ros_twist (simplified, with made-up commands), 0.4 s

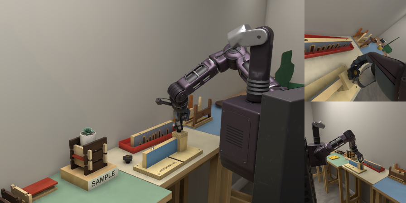R 504 -51 124, 0 0 -100, 68 -74 0, 21, tips 3 27 103, 24 60 106, 7 61 105, -8 36 47, -18 35 43. Base. Camera -636 802 641, 81 -51 -28, -53 -85 1

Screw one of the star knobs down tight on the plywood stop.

twist: {linear: {x: 0.002, y: 0.000, z: 0.000}, angular: {x: 0.00, y: -0.02, z: -0.17}}
gripper: {position: 0.005}
thumb: {thumb_x: 0.003, thumb_y: 0.006, thumb_z: -0.001}
index: {index_x: 0.000, index_y: -0.003, index_z: 0.000}
middle: {middle_x: 0.001, middle_y: -0.004, middle_z: -0.004}
ring: {ring_x: 0.000, ring_y: 0.000, ring_z: 0.000}
little: {little_x: 0.000, little_y: 0.000, little_z: 0.000}
cmd_vel: {linear: {x: 0.000, y: 0.000}, angular: {z: 0.000}}
